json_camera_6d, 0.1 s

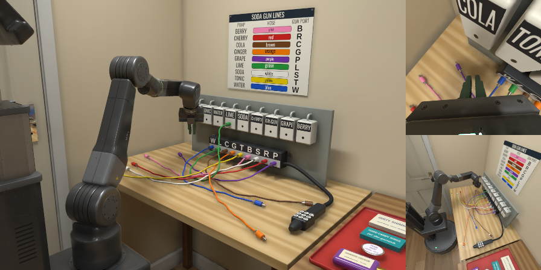R -49 -17 1560, 1 76 65, 100 2 -4, 8. Base. Camera 501, 1 -97 -24
{"arm": {"position": [-0.049, -0.017, 1.560], "rotation": [0.045, -0.654, 0.755, 0.999, 0.018, -0.043], "gripper": 0.008}, "base": [0.000, 0.000, 0.000]}

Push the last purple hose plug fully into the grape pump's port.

{"arm": {"position": [-0.070, -0.002, 1.578], "rotation": [-0.052, -0.635, 0.771, 0.998, -0.010, 0.060], "gripper": 0.022}, "base": [0.000, 0.000, 0.000]}
